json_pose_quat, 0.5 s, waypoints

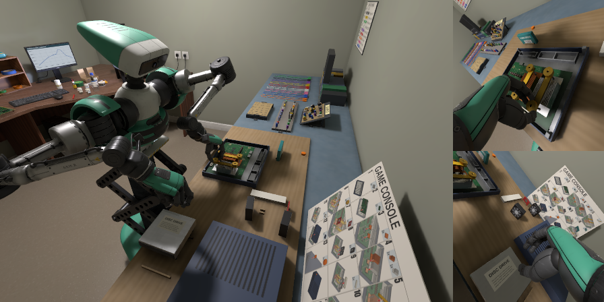R 398 -324 163, 0 0 -100, 91 42 0, 32, tips 15 23 125, 23 71 126, 6 70 126, -10 40 66, -22 39 60. L 378 24 78, 0 0 -100, -58 -82 0, 19, tips 14 -29 124, 24 -63 125, 6 -63 125, -10 -40 64, -22 -39 58. Base. Camera 698 -702 644, -29 78 -55, 94 34 -1
{"right": {"position": [0.398, -0.324, 0.163], "rotation": [0.002, 0.540, 0.841, 0.001], "gripper": 0.032, "thumb": [0.015, 0.023, 0.125], "index": [0.023, 0.071, 0.126], "middle": [0.006, 0.070, 0.126], "ring": [-0.010, 0.040, 0.066], "little": [-0.022, 0.039, 0.060]}, "left": {"position": [0.378, 0.024, 0.078], "rotation": [0.001, 0.953, -0.303, 0.002], "gripper": 0.019, "thumb": [0.014, -0.029, 0.124], "index": [0.024, -0.063, 0.125], "middle": [0.006, -0.063, 0.125], "ring": [-0.010, -0.040, 0.064], "little": [-0.022, -0.039, 0.058]}, "base": [0.000, 0.000, 0.000]}

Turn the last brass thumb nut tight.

{"right": {"little": [-0.021, 0.039, 0.060]}, "left": {"position": [0.378, 0.025, 0.079], "rotation": [0.002, 0.865, -0.502, -0.002], "gripper": 0.002, "thumb": [0.016, -0.040, 0.121], "index": [0.023, -0.058, 0.124], "middle": [0.006, -0.057, 0.123], "ring": [-0.010, -0.040, 0.059], "little": [-0.021, -0.040, 0.055]}}
